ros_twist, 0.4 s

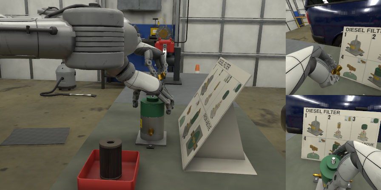R 610 241 124, 15 49 -86, 96 -29 0, 97, tips 9 -6 134, 25 108 135, 6 108 135, -11 108 132. L 649 419 190, 25 -42 -87, -86 -51 0, 12, tips 16 -34 134, 25 -63 135, 7 -61 136, -11 -56 131. Camera 539 -666 376, 4 97 -24, 100 -4 2

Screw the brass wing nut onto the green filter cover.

right_twist: {linear: {x: -0.004, y: -0.017, z: 0.049}, angular: {x: 0.00, y: 0.00, z: 0.00}}
right_gripper: {position: 0.096}
right_thumb: {thumb_x: 0.000, thumb_y: 0.000, thumb_z: 0.000}
right_index: {index_x: 0.000, index_y: 0.000, index_z: 0.000}
right_middle: {middle_x: 0.000, middle_y: 0.000, middle_z: 0.000}
right_ring: {ring_x: 0.000, ring_y: 0.000, ring_z: 0.000}
left_twist: {linear: {x: -0.008, y: -0.043, z: 0.008}, angular: {x: 0.14, y: 0.02, z: -0.17}}
left_gripper: {position: 0.001}
left_thumb: {thumb_x: 0.000, thumb_y: 0.000, thumb_z: 0.000}
left_index: {index_x: 0.000, index_y: 0.000, index_z: 0.000}
left_middle: {middle_x: 0.000, middle_y: 0.000, middle_z: 0.000}
left_ring: {ring_x: 0.000, ring_y: 0.000, ring_z: 0.000}
